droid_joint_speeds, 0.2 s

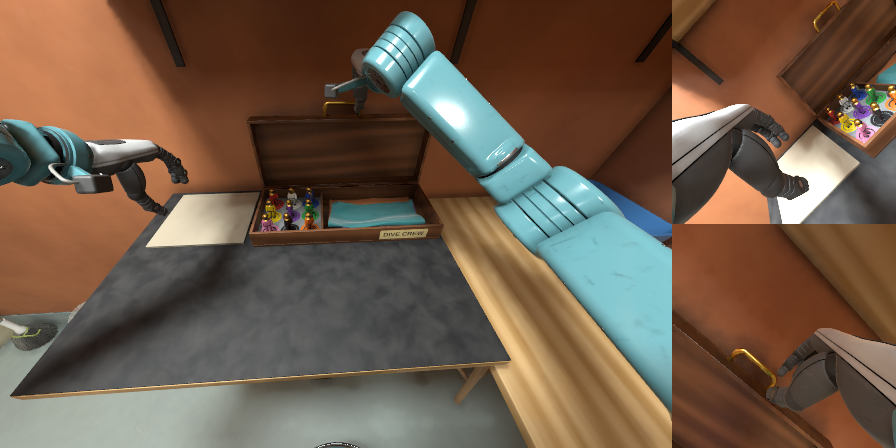R joints 93 14 -52 80 17 -73 47, 735 -80 290, 59 2 -81, 81 3 59, 10, tips 15 29 124, 16 65 125, 6 44 74. L joints 103 72 -73 125 62 -68 49, 539 283 188, 26 -4 -97, -96 13 -26, 59, tips 15 -10 124, 21 -84 126, 4 -84 126. Torso joints 227. Base. Head -3 43. Camera 185 -4 426, 73 -4 -68, -5 -100 0

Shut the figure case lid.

[0.11, -0.29, -0.05, -0.53, -0.14, 0.24, 0.01, 0.89, 0.000, 0.000, 0.000, 0.000, 0.000, 0.000, 0.000, 0.000, 0.000, 0.00, 0.00, 0.00, 0.00, 0.00, 0.00, 0.00, 0.38, 0.000, 0.000, 0.000, 0.000, 0.000, 0.000, 0.000, 0.000, 0.000, 0.000, 0.000, 0.000, 0.00, 0.00, 0.00]
